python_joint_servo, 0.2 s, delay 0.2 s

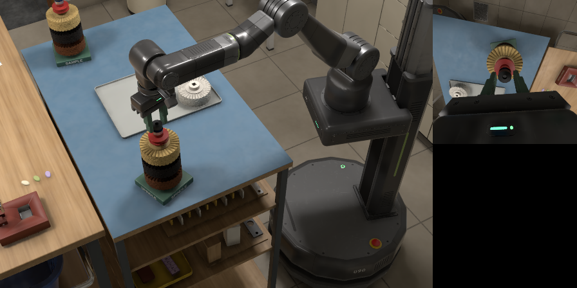R joints -25 53 31 0 96 83, 700 231 257, 0 0 -100, 85 53 0, 37. Torso joints 475. Base. Camera 730 1383 1428, -11 -66 -74, -98 18 -2
arm.servo_j([-0.444, 0.921, 0.548, -0.004, 1.672, 1.450])
arm.gripper.move(0.037)
torso.move(0.475)
base.move(0.000, 0.000, 0.000)

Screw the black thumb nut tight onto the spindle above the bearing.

arm.servo_j([-0.443, 0.921, 0.546, -0.004, 1.672, 0.554])
